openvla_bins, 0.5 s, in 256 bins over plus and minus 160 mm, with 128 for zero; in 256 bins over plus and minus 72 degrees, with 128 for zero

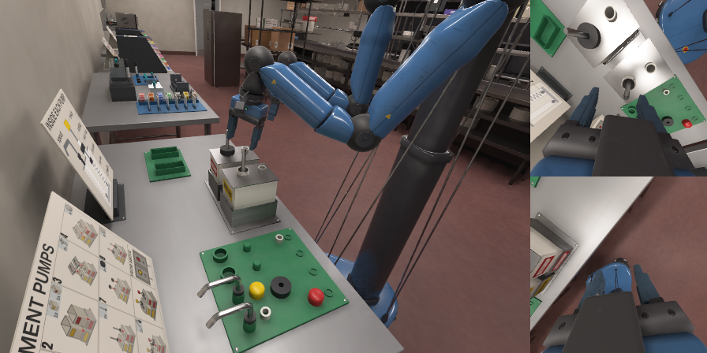R 31 -266 1146, -25 81 54, 21 -50 84, 54. L -68 -110 786, -24 78 58, 86 44 -24, 69. Base. Camera 589, 9 -85 -52

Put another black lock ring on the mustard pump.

128 128 128 128 128 128 145 157 206 85 141 74 79 188 128 128 128
